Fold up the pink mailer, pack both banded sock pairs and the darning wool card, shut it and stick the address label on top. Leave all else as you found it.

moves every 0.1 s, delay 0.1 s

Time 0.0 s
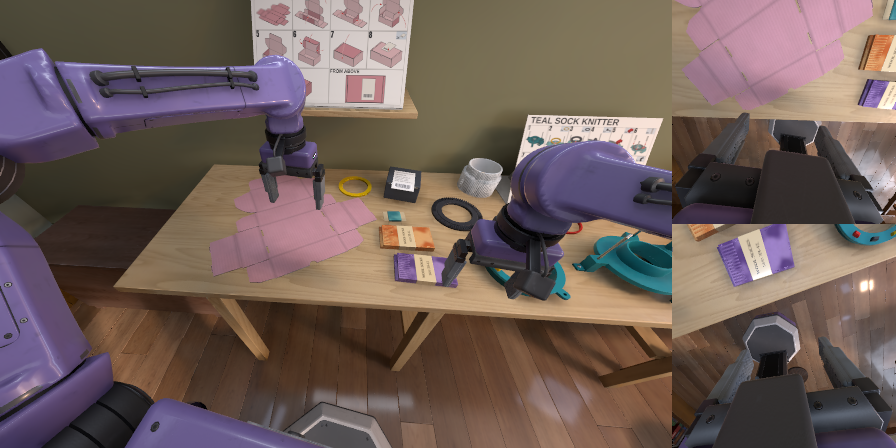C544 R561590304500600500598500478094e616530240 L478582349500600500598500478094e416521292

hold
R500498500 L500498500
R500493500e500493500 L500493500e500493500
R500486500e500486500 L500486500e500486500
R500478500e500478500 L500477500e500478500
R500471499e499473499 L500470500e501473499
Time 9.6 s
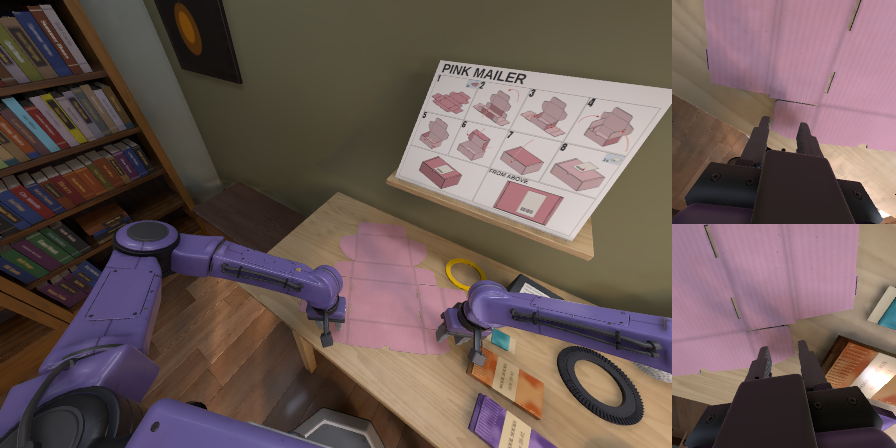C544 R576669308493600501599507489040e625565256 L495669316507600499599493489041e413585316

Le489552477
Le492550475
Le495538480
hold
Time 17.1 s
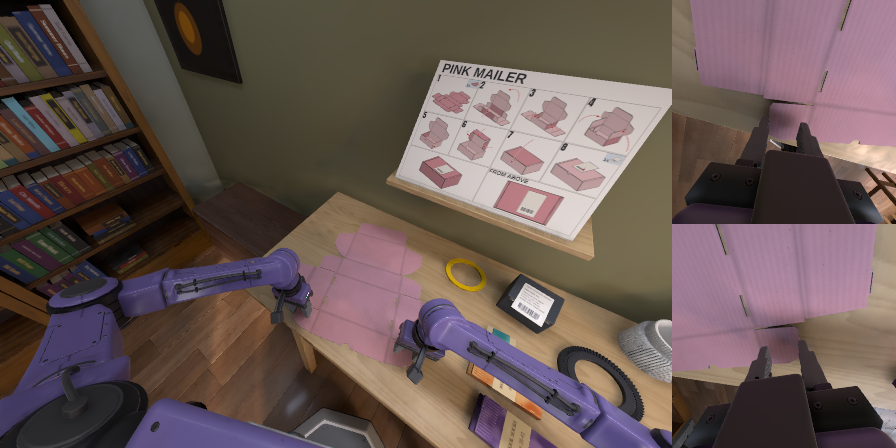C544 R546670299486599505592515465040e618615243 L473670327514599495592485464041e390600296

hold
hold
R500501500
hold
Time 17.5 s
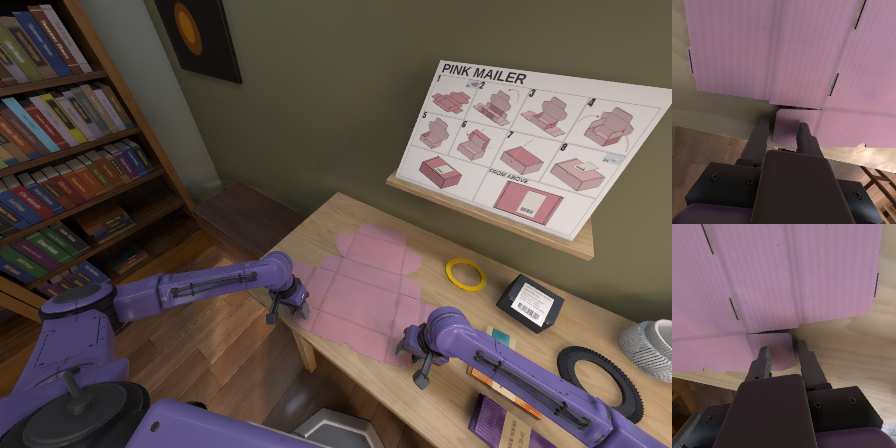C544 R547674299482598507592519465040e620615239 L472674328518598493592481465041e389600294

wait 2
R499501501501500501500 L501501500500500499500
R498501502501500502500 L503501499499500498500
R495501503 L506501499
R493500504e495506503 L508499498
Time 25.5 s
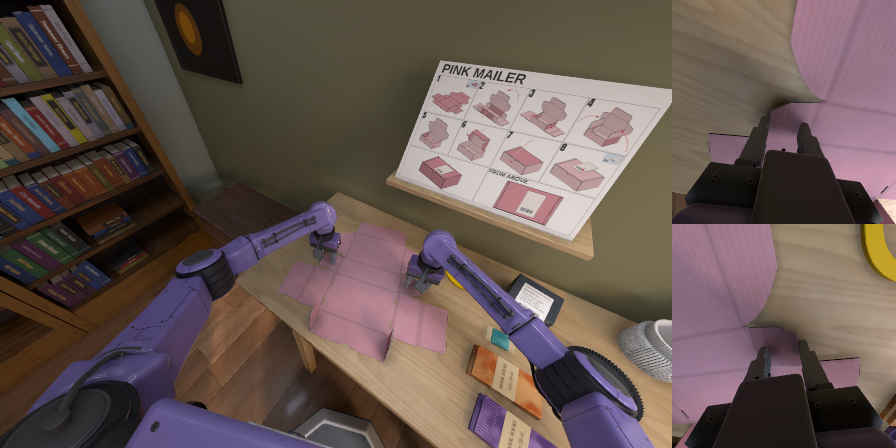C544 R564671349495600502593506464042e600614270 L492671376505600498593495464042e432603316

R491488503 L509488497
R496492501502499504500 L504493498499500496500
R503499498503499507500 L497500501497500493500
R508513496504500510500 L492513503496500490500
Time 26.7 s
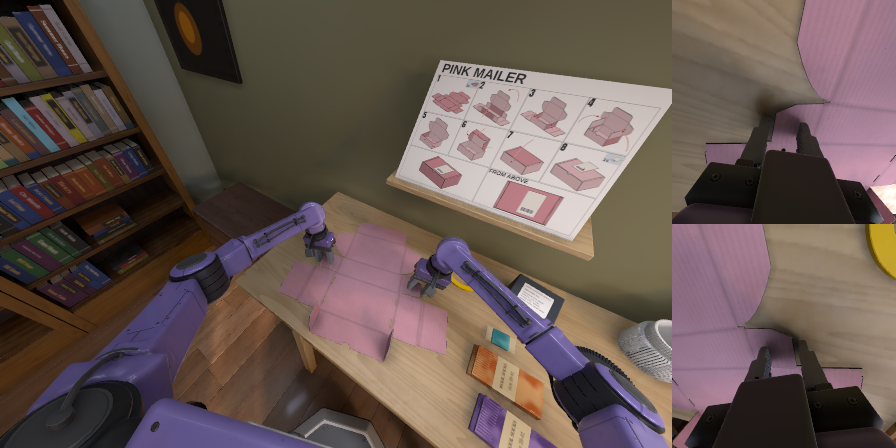C544 R566674348482598507592519465041e605614266 L490674376517598493592481465041e429605315

R497501501501500502500 L503501499499500498500
R495501502 L506501498
R493500503 L507500497
R492494503 L508494497
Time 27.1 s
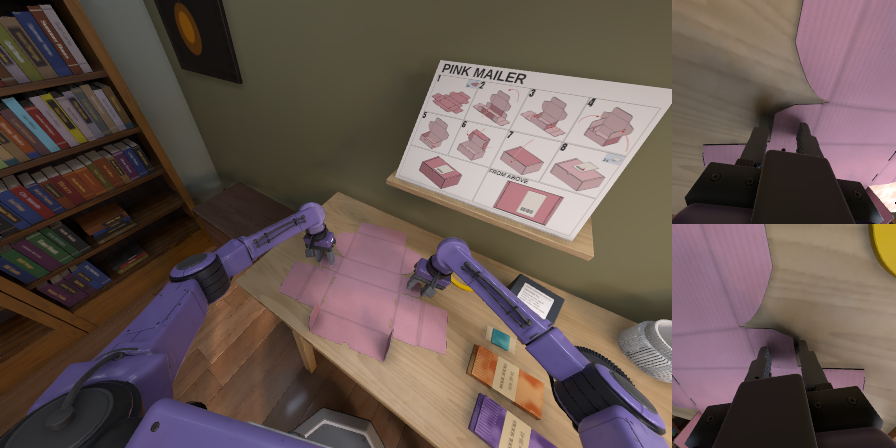C544 R565674348481598507592520465041e605614265 L491674376519598493592480465041e430605315

R492487503 L508488497
R491482503501500502500 L509482496500500498500e497497501
R489480504502500504500e500498501 L511480495499500496500e497498500
R486480505502500506500e499500501 L514480494498500494500
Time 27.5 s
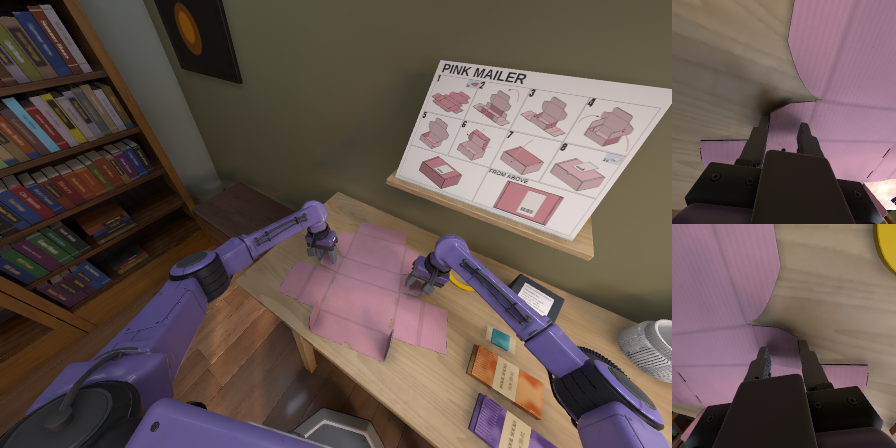C544 R564671349481598507592520465042e605613267 L492671376519598493592480465042e430604316

R482480506502500508500 L517481493497500493500
R480481507503500509500 L520482493496500491500
R479481508504500510500 L521481493496500490500
R478483508505500511500 L522483492495500488500
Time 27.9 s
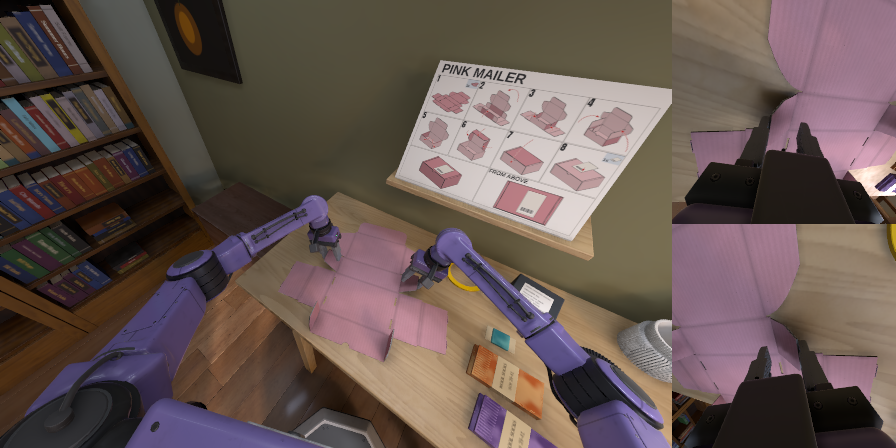C544 R559665350475596510590527466041e605612267 L497665374525596490590473466041e429603316

R477486509505500512500e501497502 L523486491495500488500
R475491509504500511500 L524491490496500489500
R475495510504500510494 L526496490496500490495
R475501510503500508500 L525502490497500492500
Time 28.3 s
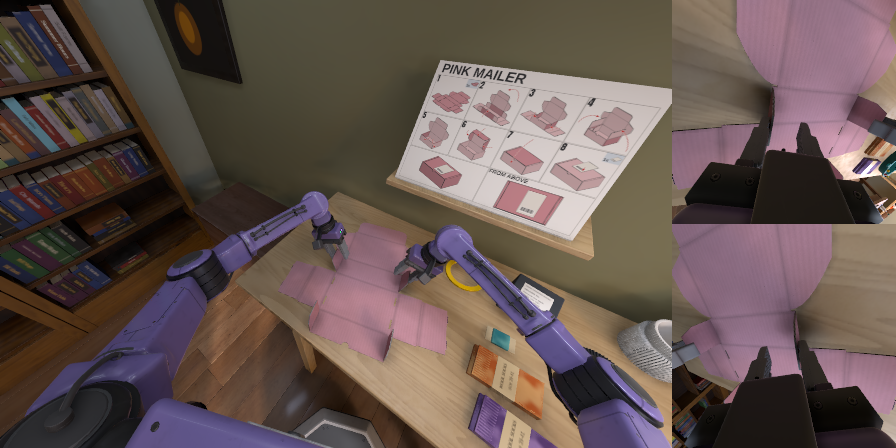C544 R552660353463592514586539467041e605612268 L504660371537592486586461468041e429603316

R476507509502500506495 L524507491498500494494e511509497
R478513508 L521512491e513510497
R481517507501500502495 L519516492500500498495e513510497
R485520506 L515520494e513509497
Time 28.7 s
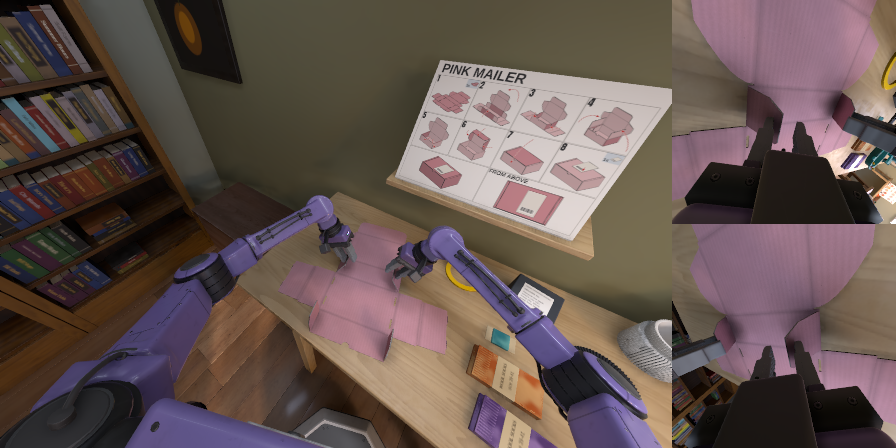C544 R544662356457589516583546468030e601613270 L512661368543589483583454469030e432606315

R489521504 L512521495500500500500e512509497
R492520503 L509521496
R494519502 L506519497
R495516501 L504516499
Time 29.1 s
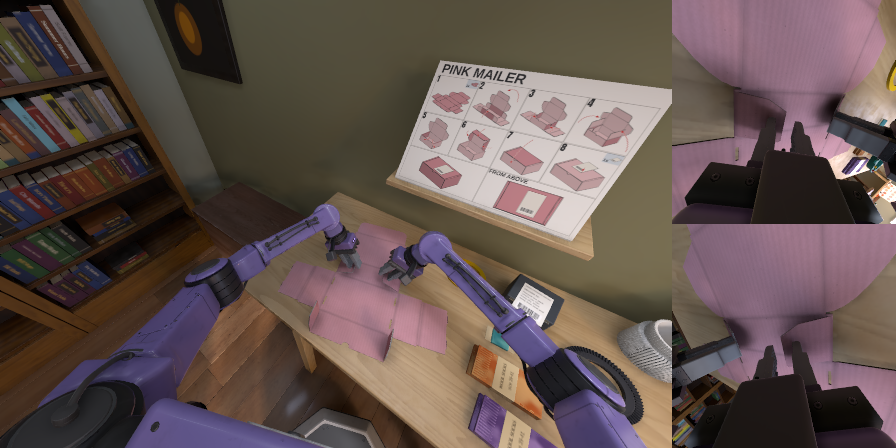C544 R540668358456588517582547469025e597615271 L516668366544588483582453468025e436608314

R497513501 L502513499
hold
hold
hold
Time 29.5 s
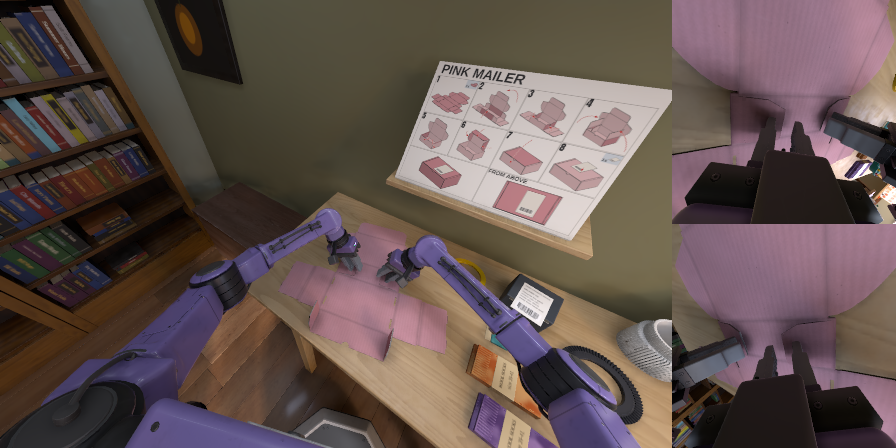C544 R539671359456588518582547469024e596616273 L517671367544588484582453468025e438609315

R499504500499500500506 L501505500499500500506
R501494500e501501499 L499494500
R505483498499500499513e507497498 L493484503499500501511
R513473495498500496500e512490499 L486473505501500504500
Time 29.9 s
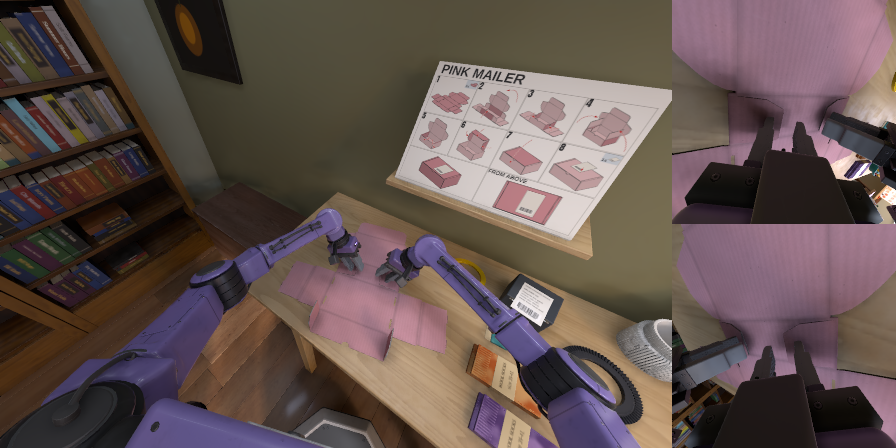C544 R538671359456588517582547469030e595616273 L518670367544588484582453468030e438609314

R520468493497500493500e515484501 L480468508503500507500
R528473489495500488500e516481501 L472473510505500512500
R535480486494500485500e516481501 L466481513506500515500
R534481487493500483500e513480503 L466481513506500517500
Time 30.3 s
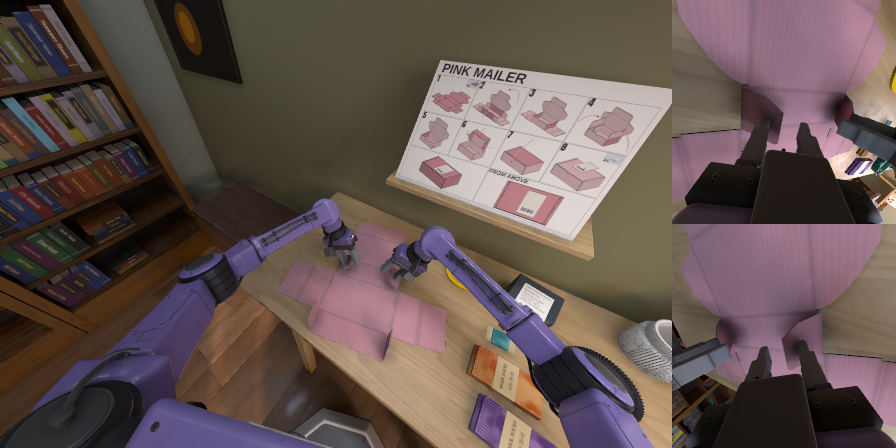C544 R544662356462591515585541468040e600613272 L512662368538591486585459467041e433605316

R533477486493500483500 L467478511506500517500
R534481473494500486500 L456482503505500514500e475486501
R540490456495500488500 L441491493504500512500e457492493
R543502442496500490500 L430502486503500509500e444498485
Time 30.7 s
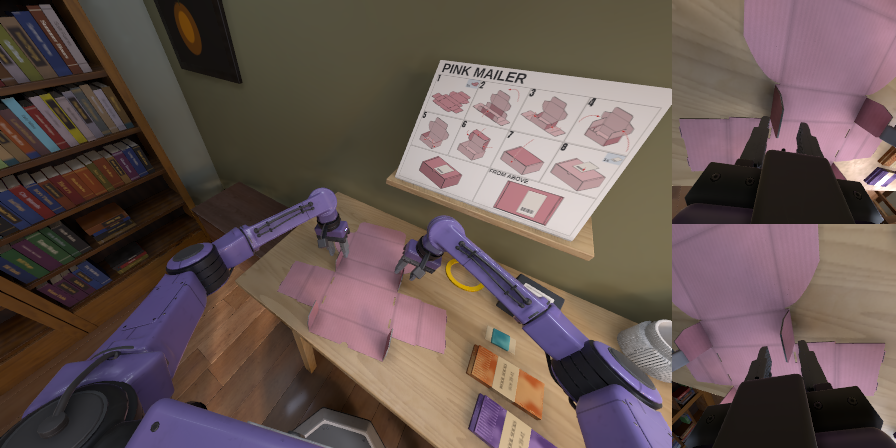C545 R554656351478597509591523465040e605606271 L501656371521597492591477465041e429599317

R543510435496500492500 L426511481503500508500e440499479
R542520432497499493500 L424520477502500507500e440501473
R539527432497499494500 L426528476502500507500e444502469
R532536442497500495500 L438537478e457505472
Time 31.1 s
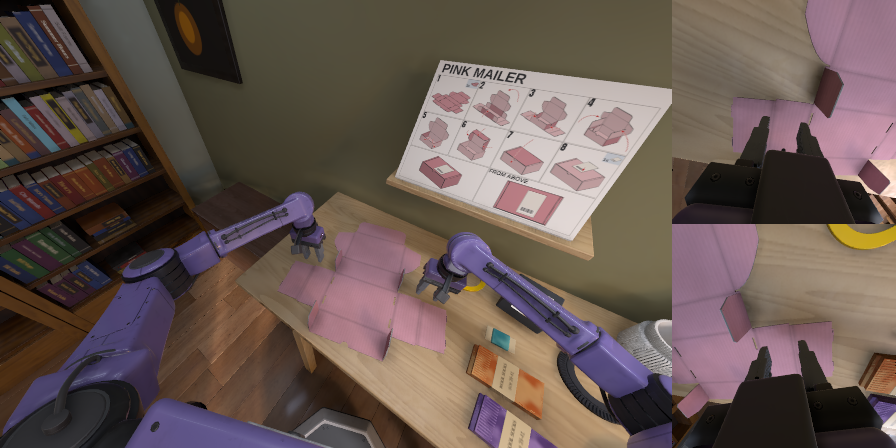C544 R568658333488599506593513465040e618604258 L478658367512599496593487465041e410598312

R524541456497500496500 L454541483501500504500e472507478
R514533473498500497500 L473533490e486507487
L487520495
hold
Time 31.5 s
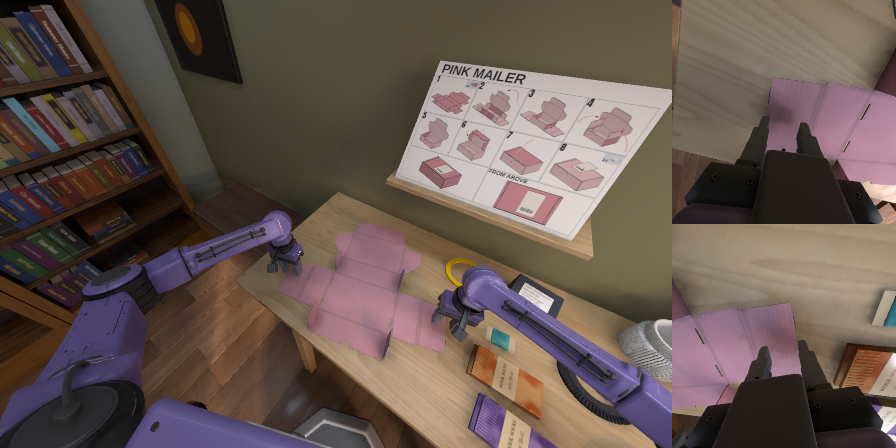C544 R577670317493600503593508465040e624604245 L462669361507600498593492465041e399600304

R501502498 L498502499
hold
hold
R498506501 L499506500
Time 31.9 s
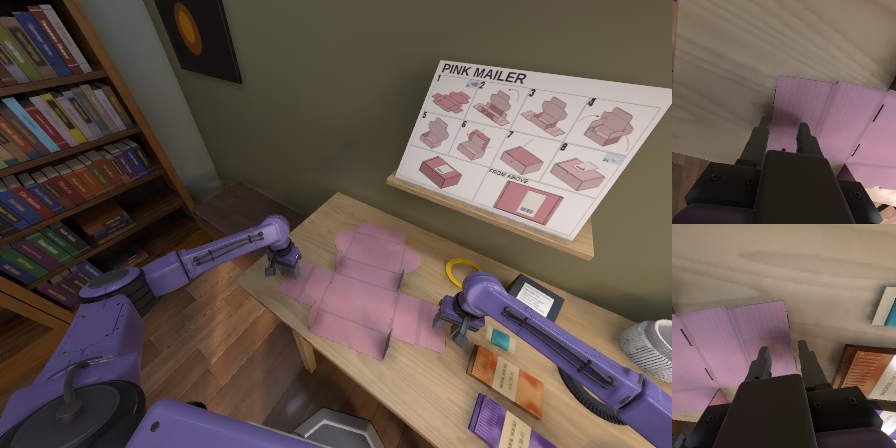C544 R577672316493600503593507465040e624604243 L460671360507600498593493465041e398601303

R497512502 L499512500499501501500
R496514502 L500514500
R497511502 L501511500
R498507501
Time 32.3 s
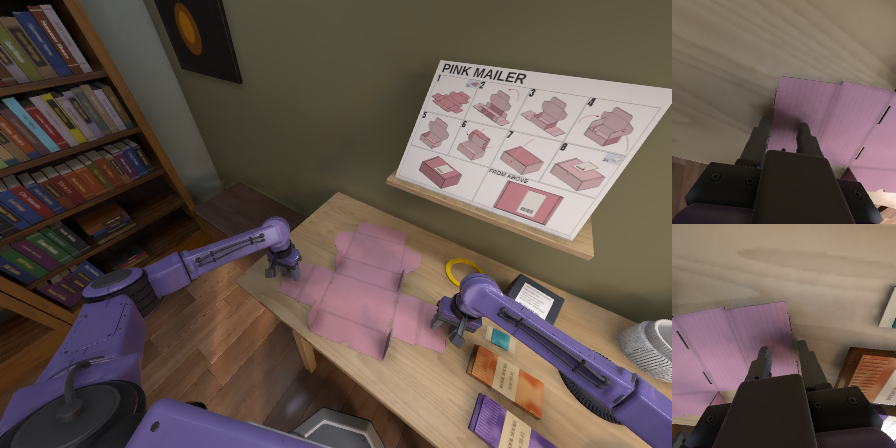C544 R577674316493600503593507465040e623605244 L460674360506600497593493464041e399601303

R498503501 L501503499
R496503501 L503503498500500500500
R494503502 L505502498
R493502503 L507502497
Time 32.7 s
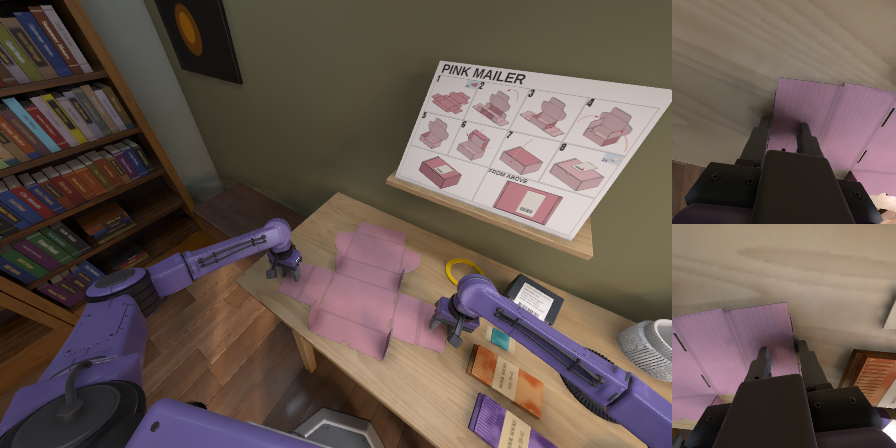C544 R576675317494600503593506465041e623606245 L460675361506600498593494464041e400602304

R492502503 L507502497
hold
R495502502
R495500502 L504500499
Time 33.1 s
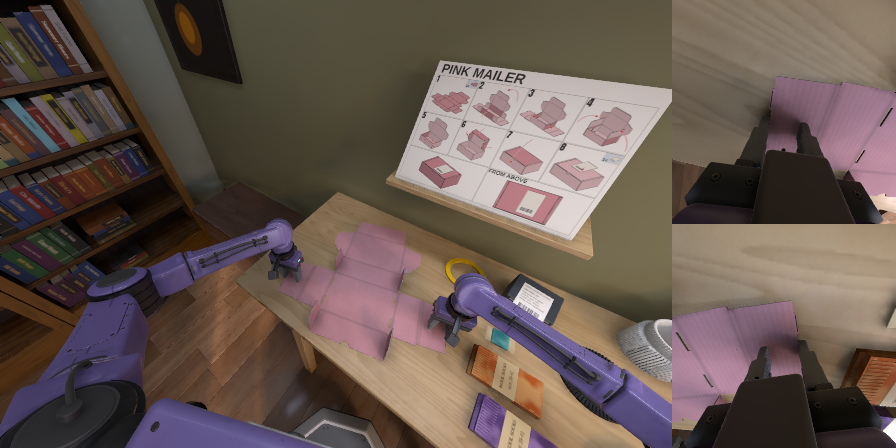C544 R575675317495600502593506465041e622606246 L461675360505600498593494464041e400602304

R495498502 L504498499
R495495502 L504495499
R495491502500500501500 L504491498
R494487502500500500500e498500504 L505488498500500501500
R494485502499500498500 L507486497501500503500e502498502
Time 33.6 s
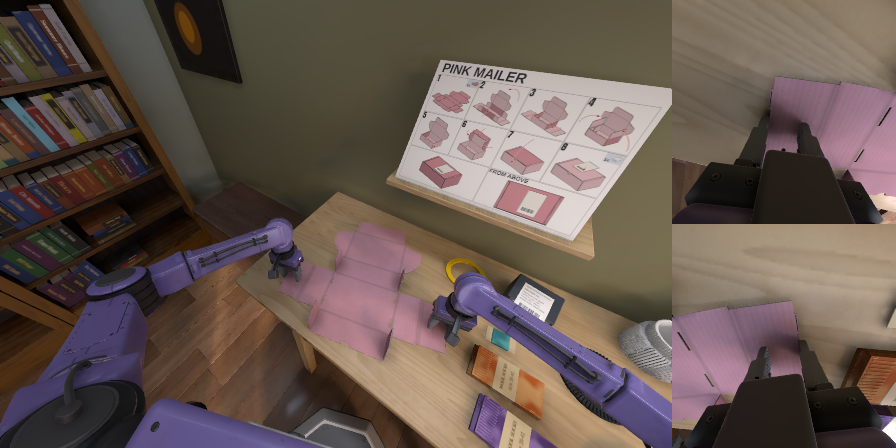C544 R575674317495600502593505464041e623606246 L461674360505600498593495464042e400601304

R491484502498500495500 L509485497502500505500
R490484503497500492500 L511484496503500507500
R487484504496500491500 L513484496504501509500
R485484505496500490500 L515484495504501510500
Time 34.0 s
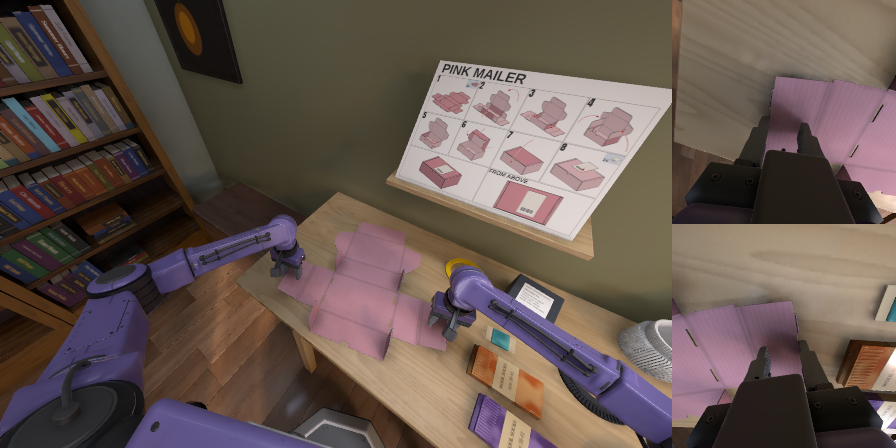C544 R574670317501600500593499464042e621605249 L462670360498600500594502465042e401600305

R483485506496500490500 L517485494504501510500
R484488506497499492500 L517488494503501507500
R492493503501499503500e500501500 L508493497499501496500
R503499499506500515500e514502472 L497499502494501485500
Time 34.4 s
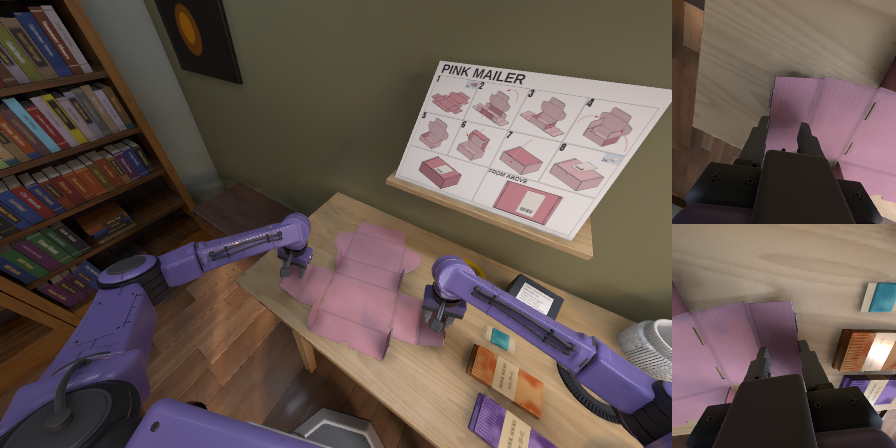C544 R571664319514599494592485464042e618604259 L466664359485599505592516465043e405598309

R513508495509500524500 L488508505491501477500
R518516493510500525500 L483516507491500475500e476509479
R517525494509500520500 L483525507493500479500
R513530496507500514500 L486530505495500485500
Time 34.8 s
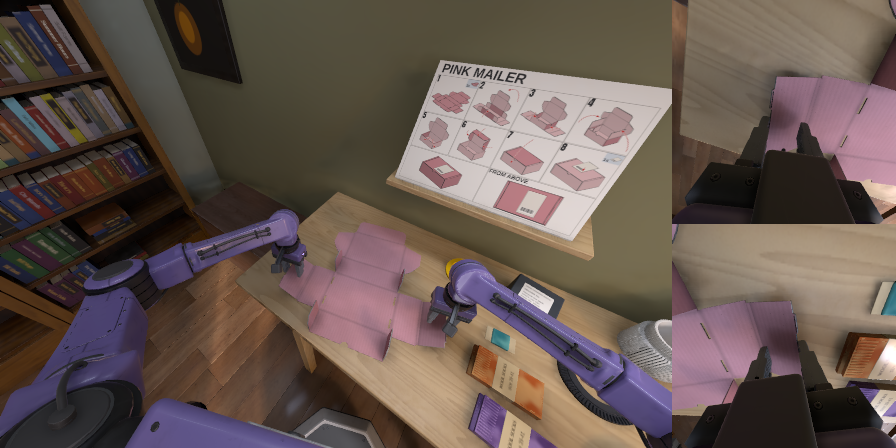C544 R573666317495600501593505464040e623604248 L463665359503600498593496464041e399598305

R509524498504500509500 L491525503497500491500
R505515499 L496515502
hold
hold
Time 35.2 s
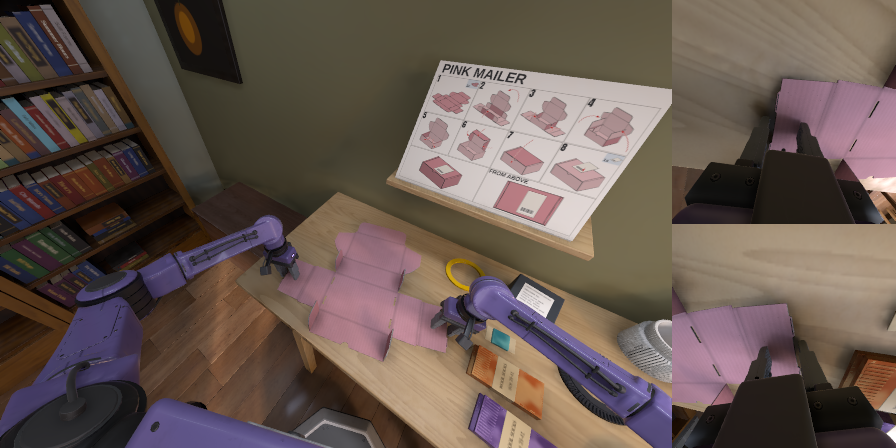C544 R576674316482598506592519465040e625604240 L460673360517598493592482464041e397602302

hold
hold
R498499501 L502500499500500499500
R496499501501500501500 L505499498499500498500
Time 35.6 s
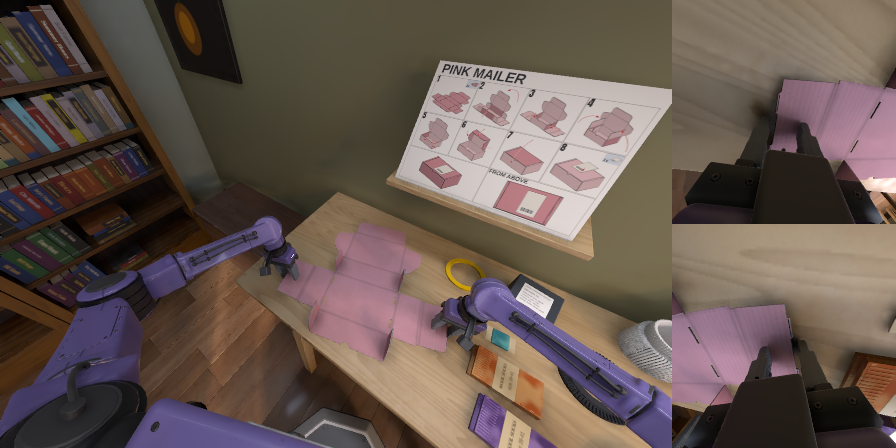C544 R577674316482598507592519465040e625604240 L460674360517598493592481465041e397602302

R494499502 L507499497
R494500502e497505501 L507499497
R495498502500500501500 L505500498
R496496502 L504499499
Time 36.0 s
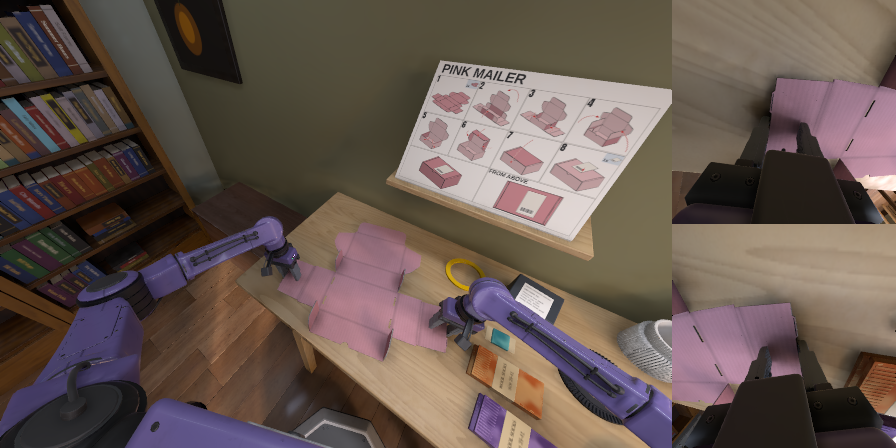C544 R575674317481598507591520465040e625605240 L462674360519598492591480465041e398602302

R496491502 L504494499
R495488502 L506488498
R494485502501500502500 L507484497499500498500e498498500
R492484503502500504500 L509482496498500495500
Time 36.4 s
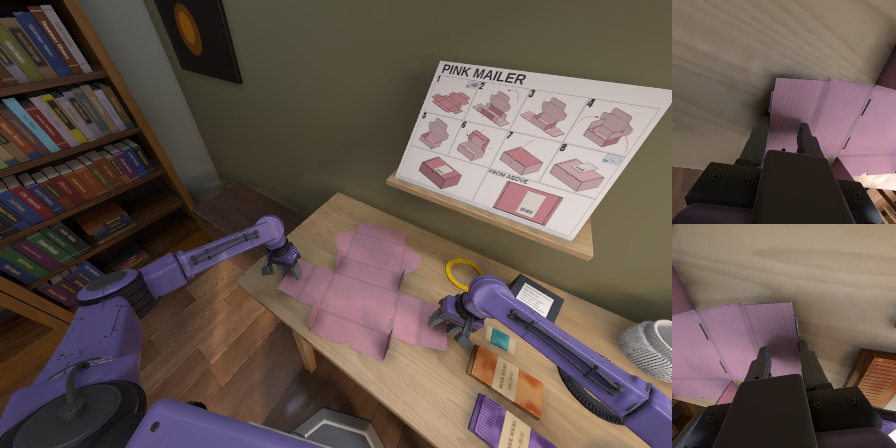C544 R574671317481598507591520465041e625605241 L462672360518598492592480465042e398601302

R490482504503500508500 L511481496497500491500
R488480504505500512500 L512480495496500488500
R486480505506500515500 L514480495495500486500
R485481506506500515500 L515481494494500485500
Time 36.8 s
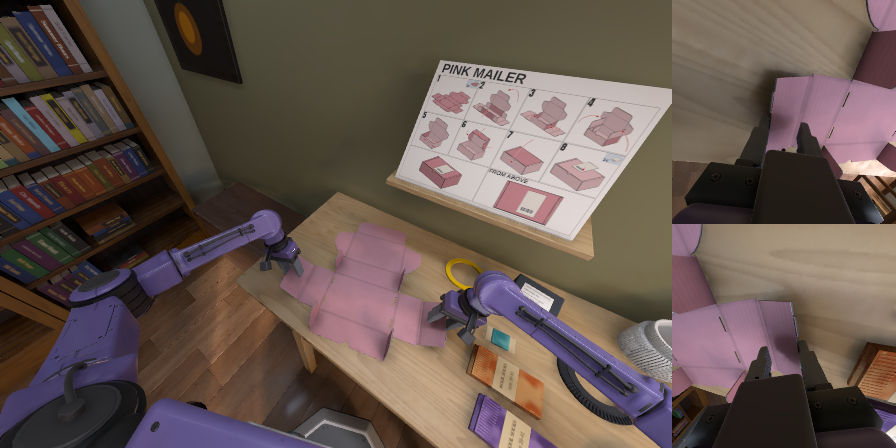C544 R571665318473596510589529466040e626603240 L465665358527596490590471466041e396600302

R484483506505500513500 L516483494495500487500
R485486506503500509500 L516486494496500490500
R488493505502500506500 L513493495
R491500503501500503484 L509500497499500497483
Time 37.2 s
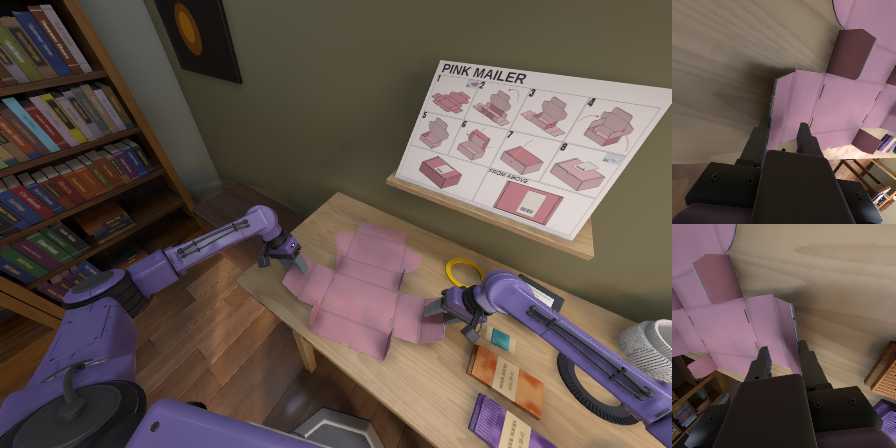C544 R567660320461591515585542468040e627602238 L470660357539591485585458468041e395599301

R496508501500500501500 L504508498500500500500e503507499
R500514500500500499480 L500514499500501501485
R504516498500500501500 L496517501500501499500
R507516497501500502495 L493516503499500498495
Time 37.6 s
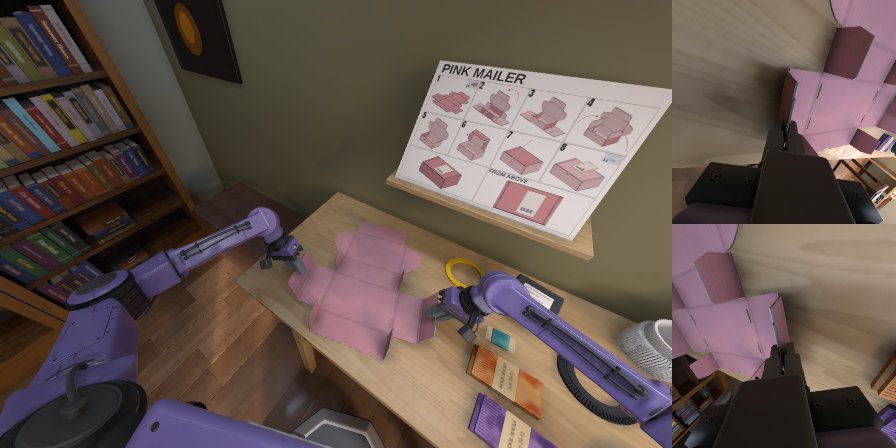C544 R566662320460590515584543468008e626603238 L471662356539591485585458468008e396601301

R506510498500500500500 L494510502500500500500
R503504499499500497500 L497504501501500503500
R501500500498500496500 L499500500
hold
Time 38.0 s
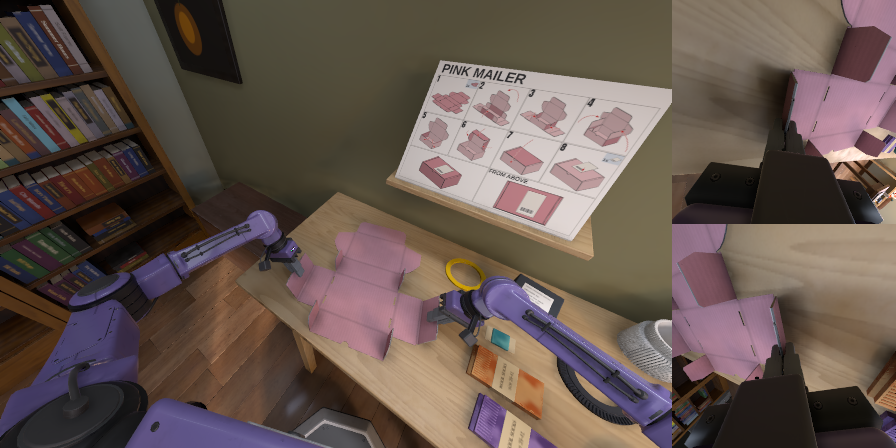C544 R567665320460591515585542468006e627603237 L469665357539591485585458468007e396602301

hold
hold
hold
R496496501496500491500 L504495498504500510500
R492490502493500482500 L508490497507500519500
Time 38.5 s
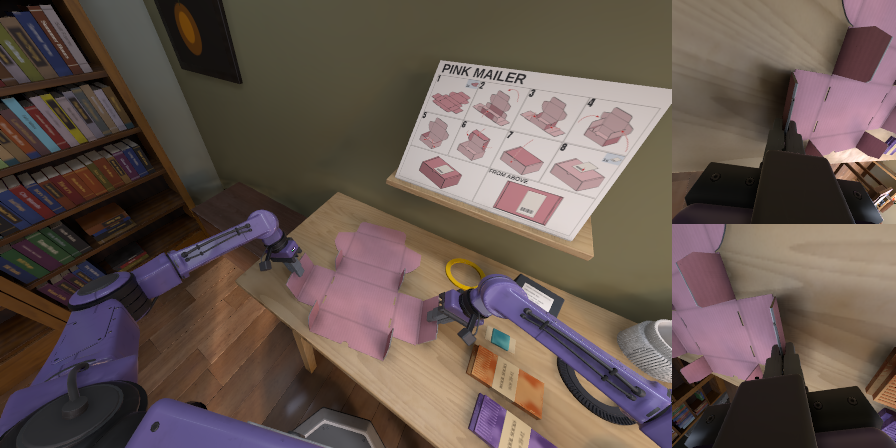C544 R567665320462591514585541467006e626603238 L469665357538591485585459468007e396601301

R488484504490500475500 L513484495510501526500e517490518
R486480506489500472500 L514481495510501528500e523491521
R485477507490500474500 L516478495510501525500
R484475508492500477500 L517475495509500522500
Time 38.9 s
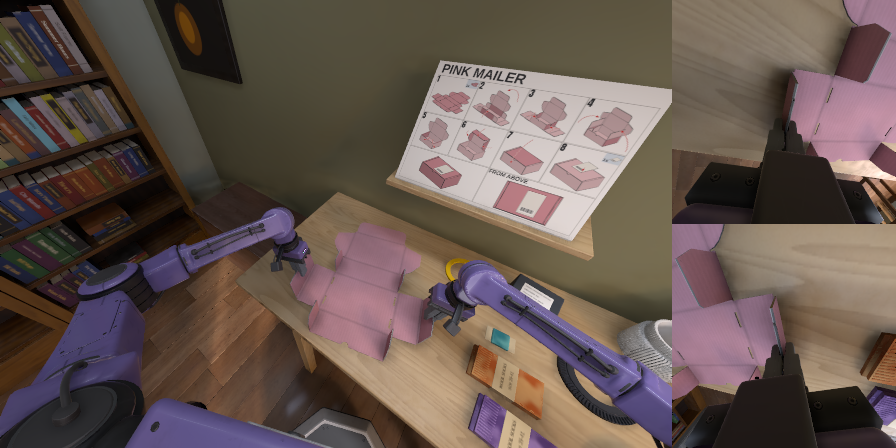C544 R564661320482598506592518465006e623603249 L472661355516598493592483465007e400599305

R482474509495500483500 L518474494507500516500
R480473509497500488500 L520474493505500512500
R477475509498500491500e479487534 L522475491503500508500
R475477510498500493500e478488532 L525478490502501507500
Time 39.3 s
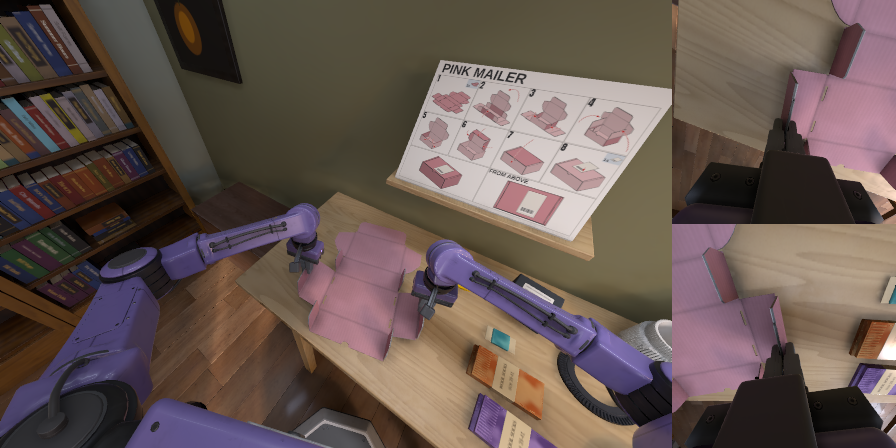C544 R559653323503600498593496464006e616599264 L478653354496600502593505465007e407594311

R472482511498500494500e475489532 L528481489502501506500
R470485512498500494500e472488532 L530485489502500506500
R470490512498500494500e470490530 L531490488502500506500
R471493511498500494500e471492526 L529494489502500505500
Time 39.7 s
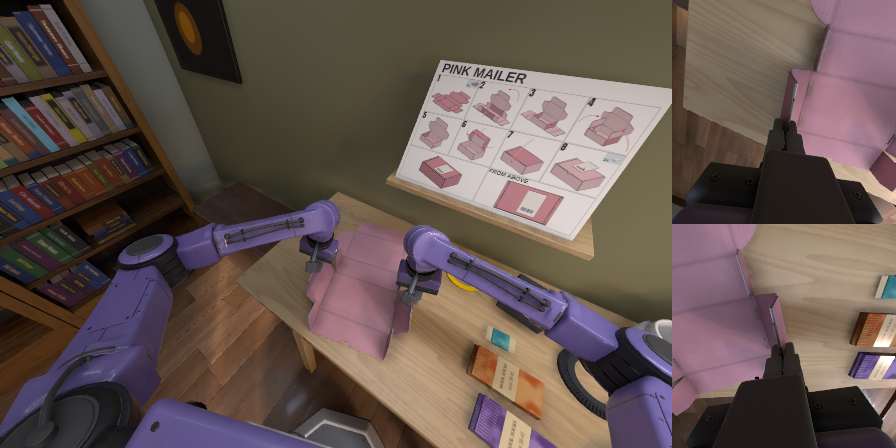C544 R551647326511599495593488464006e608595274 L486647350488599504593513465007e415591316

R479497507e479494518 L520497492
R488499504500500498514e489498509 L511499496500501502514
hold
L502500499
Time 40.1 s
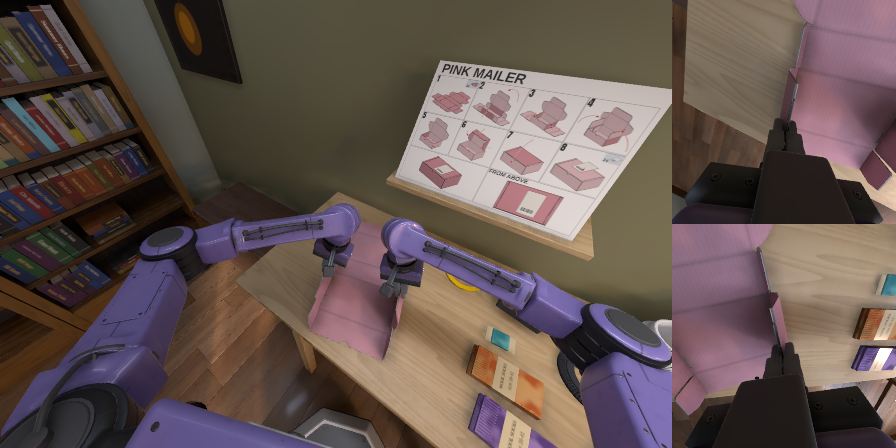C544 R543645329517598493592482465014e601592281 L493645348483598506592518465012e423589319

L501500499500500499500
R502500499500500501510 L499500500500500499509
R511501496501500503500 L489501504499500497500
R522502492502500506505 L478502508498500494505e475506491
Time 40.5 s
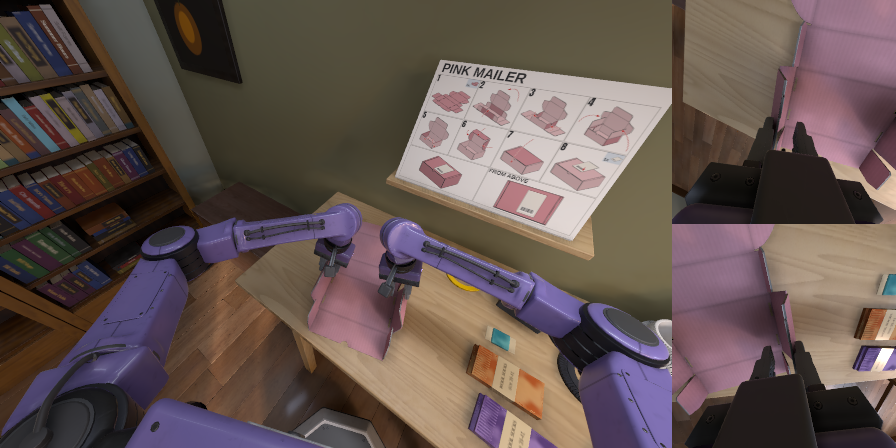C544 R543645329517598494592482465030e601593281 L494645347483598506592518465030e423589319

R531501489503500510500 L470501512496500491500e465509486
R533497487504500512505 L467497512495500488505e461508483
R531488488505500513500 L469488512495500487500e462502483
R523481488505497511500 L475481510495503488507e469497486
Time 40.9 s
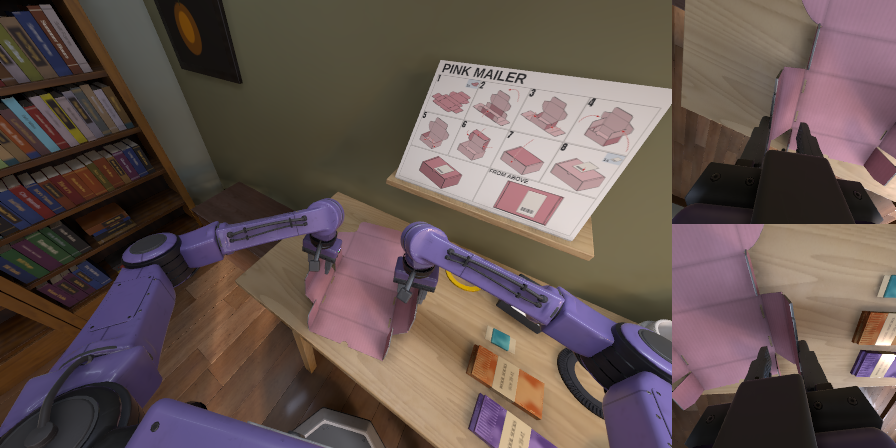C544 R551646326507600497593492464040e610595273 L486645350491600503593509464040e414591315

R501486486503482508500 L495485510497518492500e492500496
R478497483501464503500e498510498 L516493511499535496507e515506506
R460507480500451500500e484516511 L533503512500549500500e534512512
R452512480500444498500e477520517 L542508513501555501506e544514514
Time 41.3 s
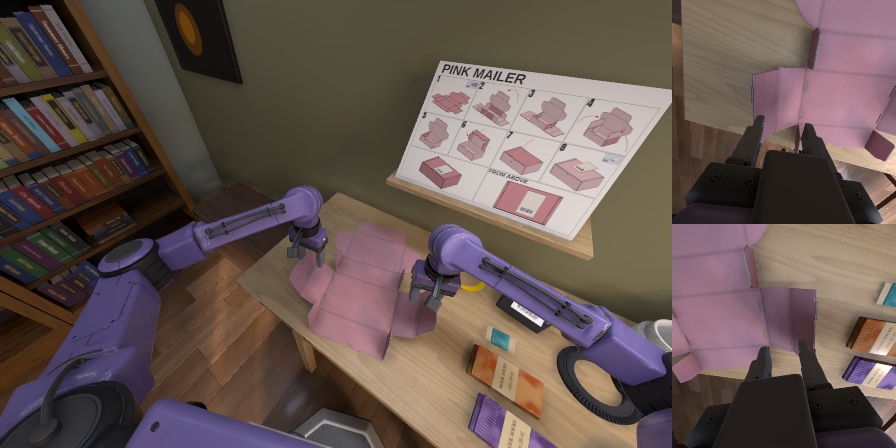C544 R554641322498600501598503479040e617596265 L482641354502600499587498450054e409591313

R448515478500442498500e472521519 L545512513502558502500e548516512
R447518476500442498500e469524519 L547515512502559501518e551517509
R447523475501444497500e467527515 L547520513502559501500e552519506
R449528476503447497500e465531511 L546526513501558500514e552520501
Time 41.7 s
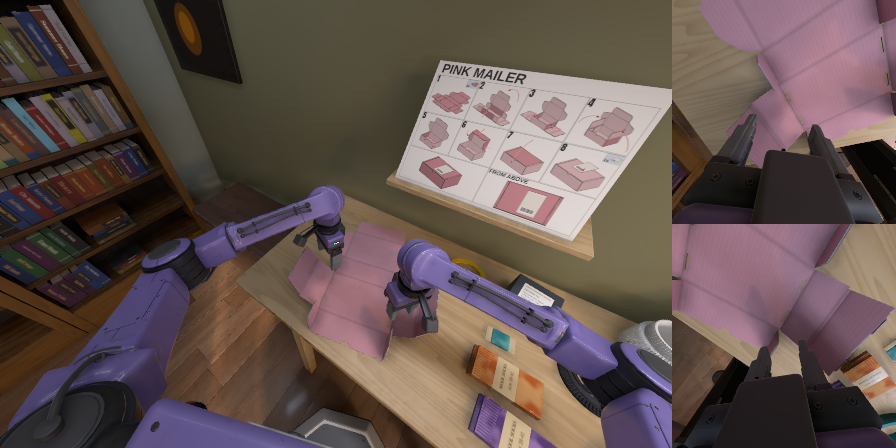C544 R538646315499600500591501540040e608603270 L496644358500600499541499409078e423596317

R449535476504449497500e464535505 L544536513501556500500e551522497
R451542476504452497500e464538499 L540546512501550500500e549522493
R461549481504463498500e469538491 L530555508501535500500e539522490
R475552487503477498500e478534486 L518558504501520500500e527521489
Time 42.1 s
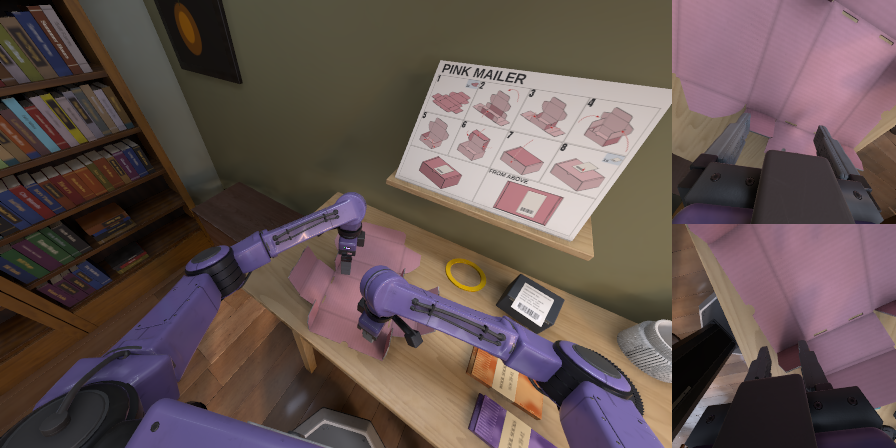C544 R522656307502600503554496584040e597613273 L510654362499600499481499402092e440602317

R487540493502488499500e488524487 L508544502
L503526501
hold
hold
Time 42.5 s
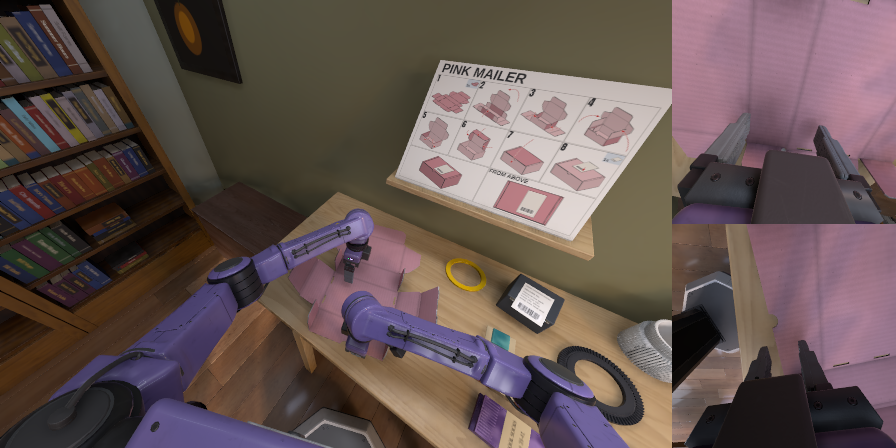C544 R515670304503600506535493593040e591621270 L514669364499600499464499407092e447607314

L500501500
hold
R500502501 L500502500
R500509503500501501500 L500508502501500499500
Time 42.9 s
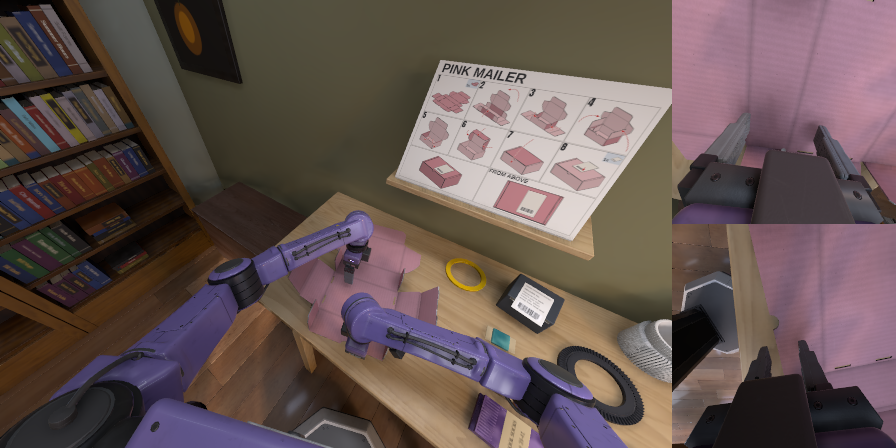C544 R515670304503600507535493593040e591622269 L515670364499600500464500407092e447608314

R499516505 L499516503
R499517505500501501500 L499521503
R500513504 L499522502
R501508503 L500516500
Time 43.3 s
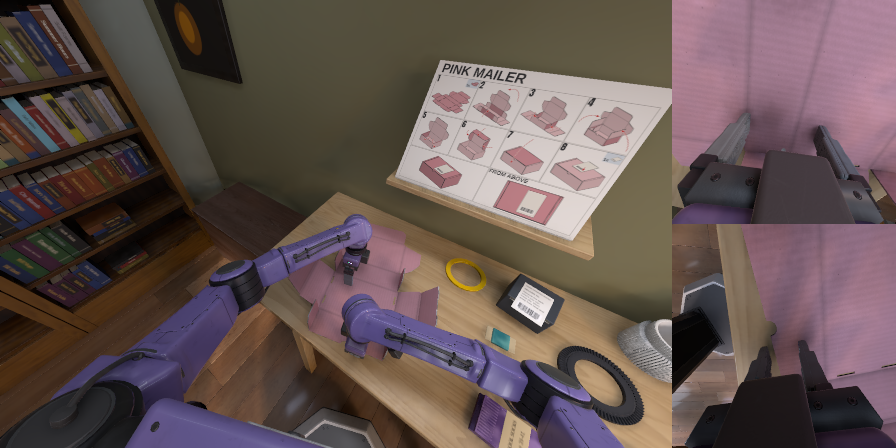C544 R515674305502600506536493593040e591623269 L514674365500600501464501407092e448609314

R501504502
R502503504e499503498
R503503507e499503498
R504502509
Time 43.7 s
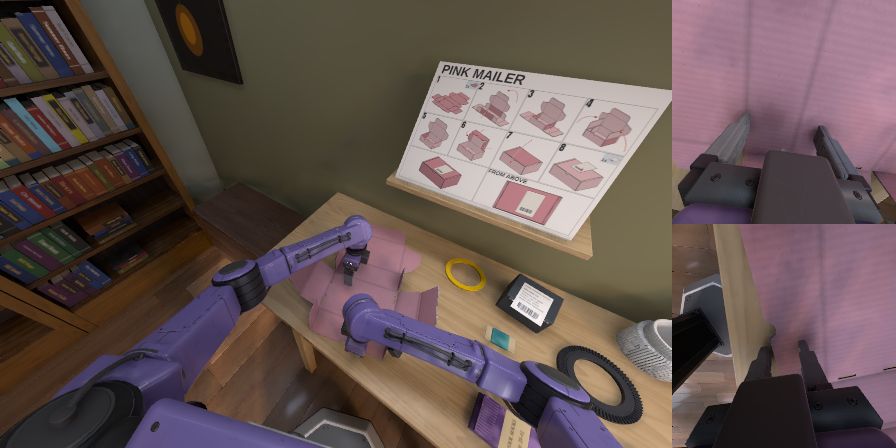C544 R515675306502600506536494593041e591623269 L515675366500600500464500407092e449609315

R505502512
hold
hold
R503500507
